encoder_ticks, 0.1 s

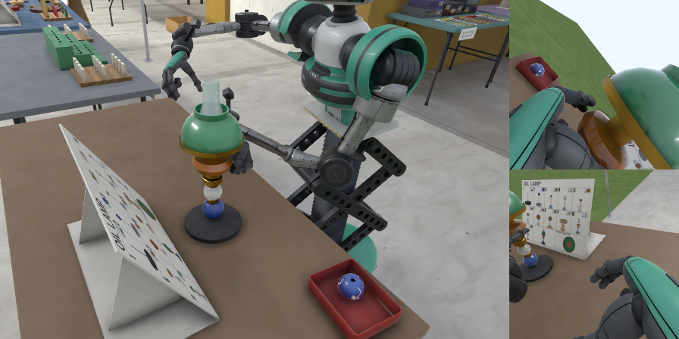R joints 67 76 -58 111 119 -49 12, 479 -169 200, -27 64 -72, 92 40 0, 75, tips 15 1 125, 24 92 126, 6 91 125, -10 40 66, -22 39 60. L joints 23 -1 -33 99 89 107 -22, 509 217 184, 81 59 1, 59 -81 -1, 96, tips 15 11 123, 24 -105 124, 6 -105 125, -10 -40 66, -22 -39 60. Torso joints 202. Base. Camera 726 885 618, -35 -76 -55, -92 39 5
2815,2912,1387,3314,3404,1493,2182,75,15,1,125,24,92,126,6,91,125,-10,40,66,-22,39,60,2315,2033,1669,3173,3063,3263,1800,96,15,11,123,24,-105,124,6,-105,125,-10,-40,66,-22,-39,60,202,0,0,2048

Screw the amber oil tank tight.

2815,2914,1387,3317,3406,1495,2183,75,15,2,125,24,92,126,6,91,125,-10,40,66,-22,39,60,2418,1949,1729,3000,3000,3363,1832,96,15,11,124,24,-105,124,6,-106,125,-10,-40,66,-21,-39,59,202,0,0,2048
